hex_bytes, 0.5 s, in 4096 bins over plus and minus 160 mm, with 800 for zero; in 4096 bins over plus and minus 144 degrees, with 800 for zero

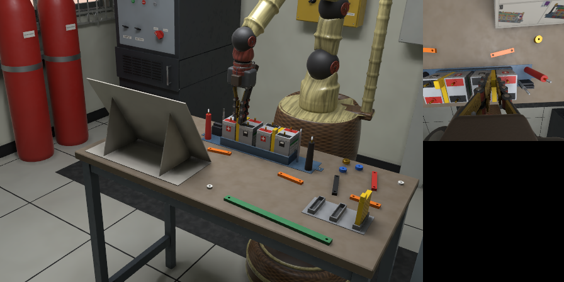R 115 583 1469, 0 100 0, -82 -1 57, 12. Base. Camera 713, 1 42 91, 100 -2 0

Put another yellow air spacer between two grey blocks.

803803839800800800FFF800800800
